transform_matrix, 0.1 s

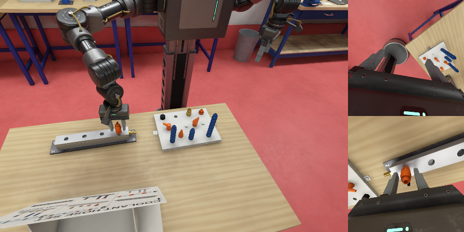R 499 -474 76, 0 0 -100, -15 -99 0, 41. L 430 197 337, 0 0 -100, 60 -80 0, 110. Base. Camera 1070 -437 729, -65 25 -72, 28 96 8
right matrix: 0.988 -0.153 0.000 0.499 -0.153 -0.988 0.002 -0.474 0.000 -0.002 -1.000 0.076; gripper: 0.041
left matrix: 0.802 0.598 0.002 0.430 0.598 -0.802 0.000 0.197 0.002 0.002 -1.000 0.337; gripper: 0.110
base: 0.000 0.000 0.000

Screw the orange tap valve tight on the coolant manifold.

right matrix: 0.987 -0.159 0.000 0.499 -0.159 -0.987 0.002 -0.474 0.000 -0.002 -1.000 0.076; gripper: 0.048
left matrix: 0.802 0.598 0.002 0.430 0.598 -0.802 0.000 0.197 0.002 0.001 -1.000 0.337
